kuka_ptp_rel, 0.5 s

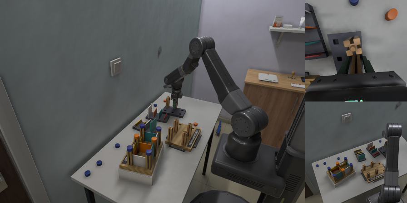R joints 29 58 72 0 51 -33, 541 -342 43, 0 0 -100, 8 -100 0, 40. Torso joints 463. Base. Camera 121 838 747, 41 -78 -47, -89 -46 1

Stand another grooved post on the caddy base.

PTP_REL {A1 -0.03, A2 0.15, A3 -0.06, A4 0.02, A5 -0.02, A6 0.01}
GRIP(0.0)
